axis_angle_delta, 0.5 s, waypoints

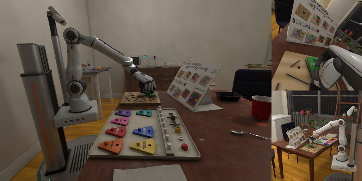R 577 -155 37, 10 -4 -99, 67 -74 10, 2, tips 24 47 155, 27 76 156, 9 64 91, -15 61 81, -31 59 73. Base. Camera 214 -1045 336, 27 93 -26, 96 -29 -4

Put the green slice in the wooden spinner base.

position: -0.3 0.2 -0.8; rotation: 0.49 0.87 0.01 2.0; gripper: 0.0; thumb: 0.1 0.4 -0.1; index: 0.1 -0.4 -0.2; middle: 0.0 -0.1 0.0; ring: 0.0 0.0 0.0; little: 0.1 0.0 0.0
